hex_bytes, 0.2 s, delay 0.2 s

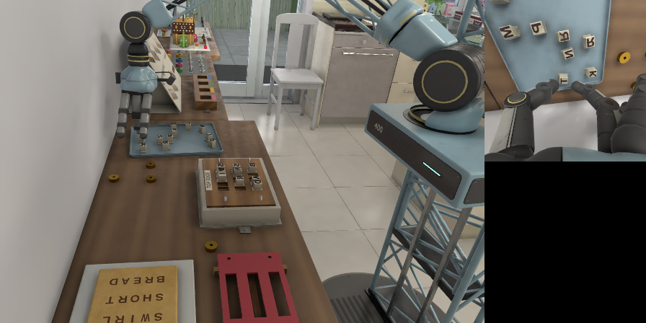R -271 484 1065, 0 99 -12, 4 -12 -99, 22, tips 0 -24 176, 30 125 157, 0 22 178, -30 123 159. Base. Camera 545, 3 48 87, 100 -7 0

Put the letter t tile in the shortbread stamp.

7FC7F2878800800800DA0800800800800800800800800800800800800800800800
